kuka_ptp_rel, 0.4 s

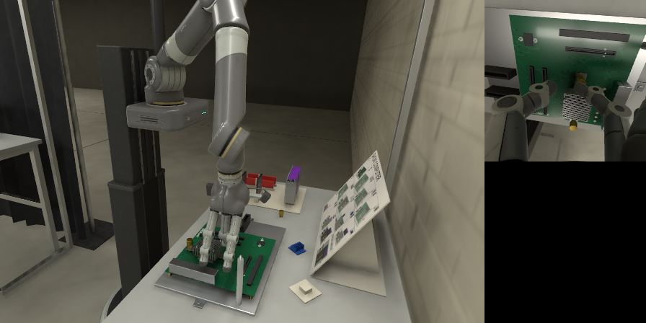R joints 25 50 -20 109 30 40 4, 439 -297 99, 0 14 -99, 3 -99 -14, 26, tips 0 -25 176, 30 124 157, 0 24 178, -30 124 157. Torso joints 956. Base. Camera 674 -950 566, -29 89 -34, 95 32 3

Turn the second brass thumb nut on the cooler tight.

PTP_REL {A1 3.49, A2 -0.84, A3 5.93, A4 -0.75, A5 -19.53, A6 -2.11, A7 -29.38}
GRIP(25.7)
